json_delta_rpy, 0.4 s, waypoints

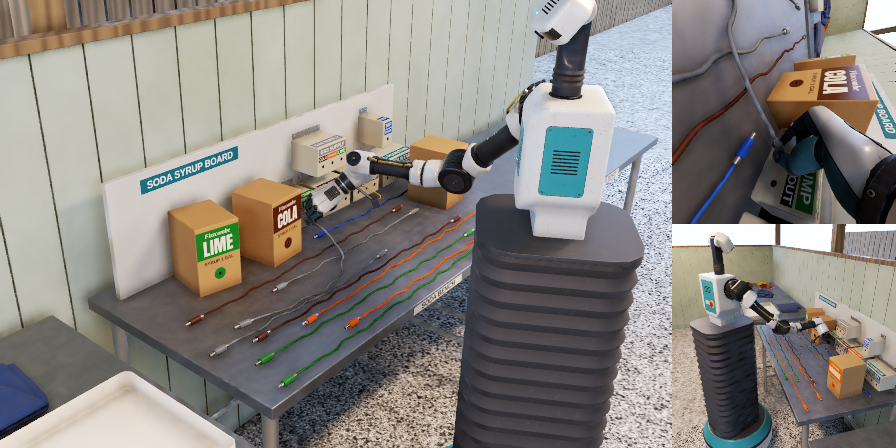R 626 -405 60, 58 -27 -77, 42 91 0, 1, tips 17 36 124, 16 59 126, 7 45 63, -10 43 55, -22 42 50. Base. Camera 210 1595 1053, 15 -88 -44, -98 -17 1

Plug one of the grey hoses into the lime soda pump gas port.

{"arm": {"position": {"x": -0.2, "y": -0.2, "z": -0.4}, "grip": 0.07, "thumb": {"thumb_x": -0.4, "thumb_y": -4.7, "thumb_z": 0.3}, "index": {"index_x": -0.6, "index_y": 3.6, "index_z": 0.1}, "middle": {"middle_x": 0.0, "middle_y": 0.1, "middle_z": 0.0}, "ring": {"ring_x": -0.6, "ring_y": 0.6, "ring_z": 0.0}, "little": {"little_x": 0.5, "little_y": -0.4, "little_z": 0.7}}, "base": {"forward": -0.1, "left": 0.1, "turn_left": 0.0}}
